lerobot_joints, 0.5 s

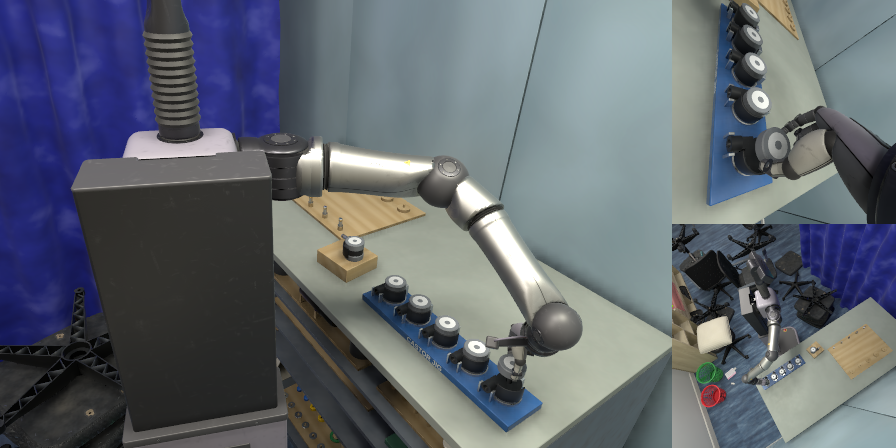R joints 90 100 -61 68 -80 93 34, -164 -550 94, -1 1 -100, 91 -42 -1, 29, tips 13 11 105, 13 68 106, 5 38 53, -8 36 47. Torso joints 802. Base. Camera -712 -50 763, 83 -23 -51, -24 -97 4
{"j1.pos": 89.9, "j2.pos": 100.5, "j3.pos": -60.7, "j4.pos": 68.3, "j5.pos": -80.0, "j6.pos": 92.6, "j7.pos": 34.1, "grip.pos": 36, "thumb_x.pos": 13.4, "thumb_y.pos": 11.4, "thumb_z.pos": 104.7, "index_x.pos": 13.5, "index_y.pos": 67.7, "index_z.pos": 105.7, "middle_x.pos": 5.2, "middle_y.pos": 37.6, "middle_z.pos": 53.1, "ring_x.pos": -8.3, "ring_y.pos": 35.8, "ring_z.pos": 47.4, "t1.pos": 801.7, "forward.pos": 0.0, "left.pos": 0.0, "turn_left.pos": 0.0}

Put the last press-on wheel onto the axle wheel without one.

{"j1.pos": 90.9, "j2.pos": 102.1, "j3.pos": -60.4, "j4.pos": 66.4, "j5.pos": -80.9, "j6.pos": 91.3, "j7.pos": 34.3, "grip.pos": 16, "thumb_x.pos": 14.8, "thumb_y.pos": 29.4, "thumb_z.pos": 101.7, "index_x.pos": 14.8, "index_y.pos": 49.9, "index_z.pos": 102.7, "middle_x.pos": 5.2, "middle_y.pos": 37.7, "middle_z.pos": 53.0, "ring_x.pos": -8.3, "ring_y.pos": 35.4, "ring_z.pos": 47.8, "t1.pos": 801.7, "forward.pos": 0.0, "left.pos": 0.0, "turn_left.pos": 0.0}
